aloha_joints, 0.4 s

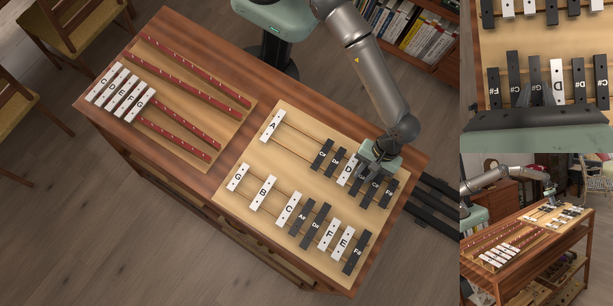R joints -57 65 13 49 -33 60 74, 445 626 888, 34 1 -94, 4 -100 0, 22. Torso joints 522. Base. Camera 900 503 1942, -26 -21 -94, -59 81 -2
[-0.995, 1.128, 0.223, 0.855, -0.581, 1.055, 1.299, 0.20, 0.522, 0.000, 0.000, 0.000]

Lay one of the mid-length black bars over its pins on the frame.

[-0.988, 1.075, 0.227, 0.875, -0.570, 1.085, 1.282, 0.12, 0.522, 0.000, 0.000, 0.000]
